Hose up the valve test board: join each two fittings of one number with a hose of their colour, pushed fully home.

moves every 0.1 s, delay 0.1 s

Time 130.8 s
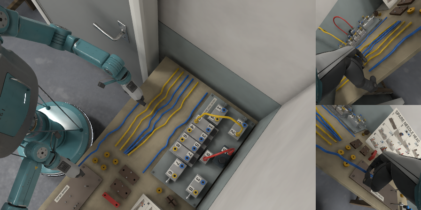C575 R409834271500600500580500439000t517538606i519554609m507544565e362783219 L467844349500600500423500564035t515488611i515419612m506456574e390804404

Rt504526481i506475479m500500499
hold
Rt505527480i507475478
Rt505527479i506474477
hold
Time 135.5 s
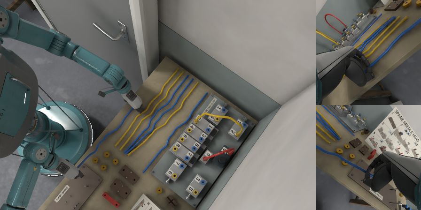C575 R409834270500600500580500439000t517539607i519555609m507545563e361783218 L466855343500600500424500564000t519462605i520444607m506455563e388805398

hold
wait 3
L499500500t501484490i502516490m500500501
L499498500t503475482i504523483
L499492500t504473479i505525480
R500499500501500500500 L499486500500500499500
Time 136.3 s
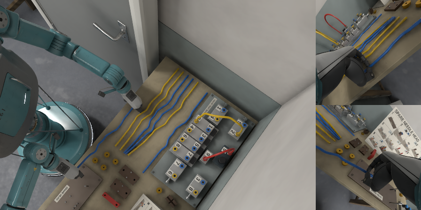C575 R409834270500600500580500439000t517539607i519555609m507545563e361783218 L466854343500600500424500565000t518461606i519445607m506455564e388805398

R502495500504501500500 L498483503497500497500t504473478i506525479m500500499
R503491500509501501500 L497485506493500495500
R504491500514501501500 L496490507489500492500i506526478
R504494499517501501500 L496495506487500490500t505472477
R504496499519501501500 L495498507486499489500t505472477i507527477
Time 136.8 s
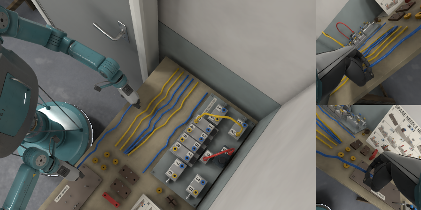C575 R410831271499599515579510439000t517539607i519555609m507545563e358780214 L464847344509599489424514564000t518460606i519445608m506455563e384806404

R504496499520501501500 L495499507486499488500e473504514
R504496499520501501500 L495499508486499487500
R504496499520501501500 L495499508486498487500
R505497500519501501500 L494500507486498487500
R506497501519501500500 L494501506486498488500
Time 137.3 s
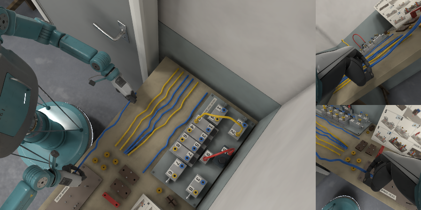C575 R412829272498587549577533445000t517539607i519555609m507545563e348774206 L463846347531588465430546554000t518460606i519444608m506455563e371808413

R506497501517500499500 L496500506488497489500
R505497501514500499500 L497501507491496491500e526472537
R505498501513500500500 L497502509492496491500e528473529
R506498501515500500500 L496503511490496489500e518483515
R507497502518499499500 L493501508487496487500e506496502
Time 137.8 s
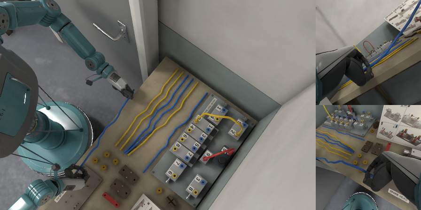C575 R415827273498570571577547456000t517539607i519555609m507545563e342771203 L461846351549573452438568540000t518460606i519444608m506455563e378797429

R507496502519499498500 L492501507487495487500e499505494
R508497503519499498500 L492502508487494486500
R510497504519499497500e502500500 L492503509487493486500
R511496505518499497500 L492503509488492487500
R512496504517499496500 L492502509488491487500
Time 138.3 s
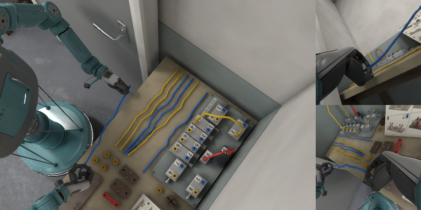C575 R420824276499542591580555476000t517539607i519555609m507545563e340770202 L458846355569546444454587516000t518460606i519444608m506455563e378799426

R512496506517499496500 L492503509488490487500
R514496507516500495500 L492503509489489488500
R515496508515500494500 L492502510489488489500
R516496509514500493500 L491502510488487491500
R517495510513500493500 L491502510488486493500
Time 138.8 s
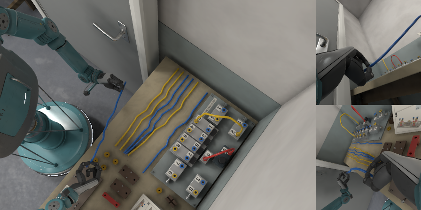C575 R427821279500515599585552492000t517539607i519555609m507545563e341779207 L454847360586518452474596489000t518460606i519444608m506455563e374808412

R519495511510502492500 L491501510488486495500
R520495512508503491500 L491500509488485496500
R521495513506505491500 L491498508487485499500
R522495514503506491500 L491497508486486501500
R523496515500508491500 L492495507486488504500
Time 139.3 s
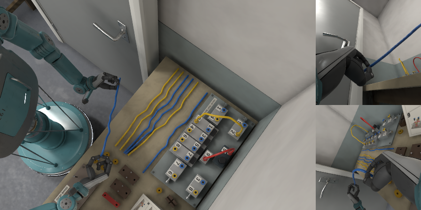C575 R438817286506499600592540495000t517539607i519555609m507545563e344792218 L450846366596504474486591462000t518460606i519444608m506455563e369812398

R523497515498510492500 L493494506485489506500
R523498515496512493500 L494492505485491507500
R522498515494513494500 L495491503485493508500e482499509
R522498516493514495500 L496489501484495509500
R522498517493514495500e533476491 L497488500483497510500
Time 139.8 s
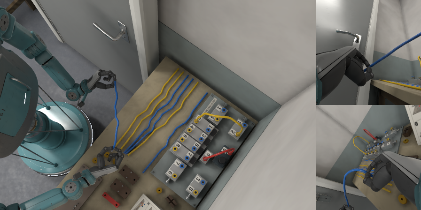C575 R451816293525504597593526475000t517539607i519555609m507545563e350796226 L446842369599512489484575436000t518460606i519444608m506455563e360813400

R521499515492515496500e543467491 L497487499484498510500
R521501513491516497500e543471500 L498486498484499510500
R521504512490517498500e536483512 L499485497483501509500
R520505514490518499500 L500484496483502509500
R520504516490518500500 L501482496484503509500
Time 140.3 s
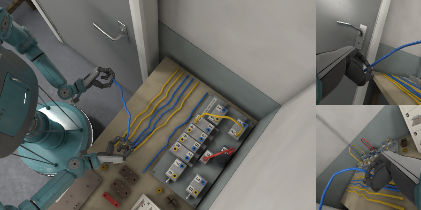C575 R463817301552515584583514446000t517539607i519555609m507545563e369784225 L445836368595526484473548417000t518460606i519444608m506455563e350812404

R520505517490517501500 L501482494484504508500
R521505517490517501500 L502481493484504508500
R521505517490518501500 L503480491484505507500
R521506517491518502500 L504478490484506506500
R520507516492516502500 L504478489485506506500
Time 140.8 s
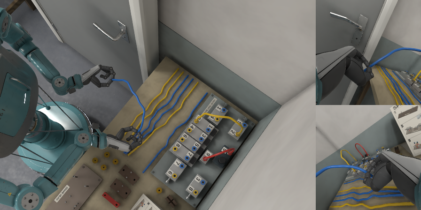C575 R475820309574529560562503422000t517539607i519555610m507545563e381786244 L446826364589533468461518410000t518460606i519444608m506455563e345811407

R513504511495511501500 L503485492490504504500
hold
hold
hold
hold
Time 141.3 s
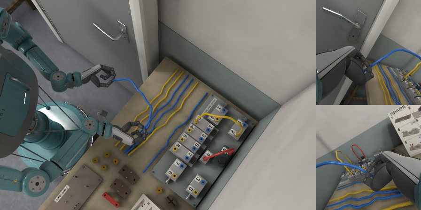C575 R480822312581534548551499414000t517539607i519555610m507545563e385787258 L447821361586533460456505410000t518460606i519444608m506455563e345810408

hold
hold
hold
hold
hold
hold
hold
hold
hold
Lt505472476
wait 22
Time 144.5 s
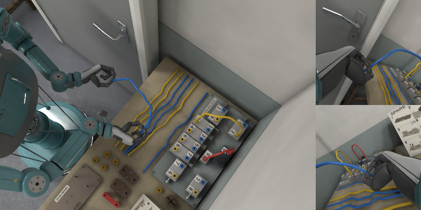C575 R480822312581534548552499414000t517539607i519555610m507545563e385787258 L447821361586533460456505410000t518460606i519444608m506455563e345810408

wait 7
B502500499
B509499497
R501501500500500501500 B520497494
B533495491
B543494487
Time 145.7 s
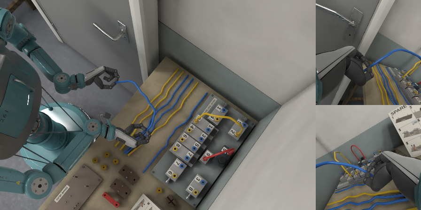C575 R485822308581534547550499414000t517539607i519555610m507545563e388787256 L452821357585533459455505411000t518460606i519444608m506455563e349810407

B551493484
B558492482
B562491482
B563490481
B561490481
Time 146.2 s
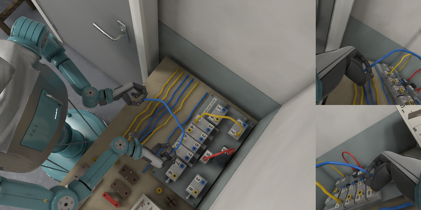C575 R512822286584534542545500411000t517539607i519555610m507545563e410787242 L483821338582533454450505414000t518460606i519444608m506455563e381810394

B558491482
B553492484
B545494486
B535495489
B524496492
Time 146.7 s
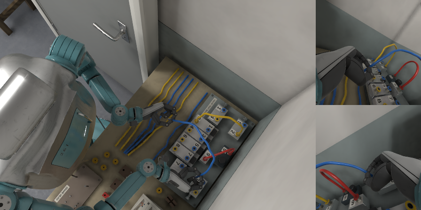C575 R537822263586535537539500408000t517539607i519555610m507545563e433787224 L511821316579533449444505417000t518460606i519444608m506455563e414810379

B513498496
hold
hold
hold
hold
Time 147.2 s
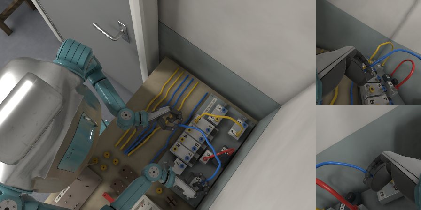C575 R540822260587534536538499408000t517539607i519555610m507545563e438787221 L514821313579533448443505418000t518460606i519444608m506455563e421810375

hold
hold
hold
hold
hold
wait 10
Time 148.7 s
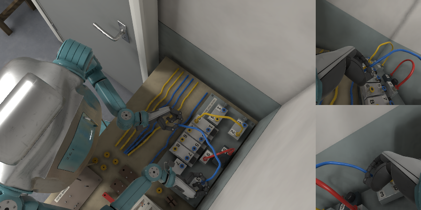C575 R540822260587534536538499408000t517539607i519555610m507545563e438787221 L515821313579533448443505418000t518460606i519444608m506455563e421810375

hold
Li507528476
hold
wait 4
R498501498 L508501492
R495501495e493505496 L518502484
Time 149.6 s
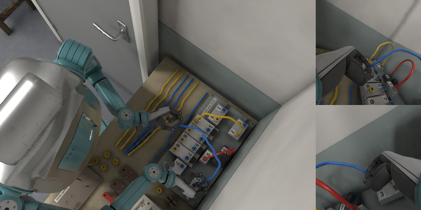C575 R540822260587534536538499408000t517539607i519555610m507545563e438787221 L515821313579533448443505418000t518460607i519444608m506455563e421810375

R494502493501500499500e490508495 L527502476499499500500
R495502493e491507495 L532502473498498500500e533506472
R498501495501500498500 L537502474498498500500e543503475
R503500499 L541502478498498500500e548498480
R510502505501500498500 L538503488497497500500e539495484
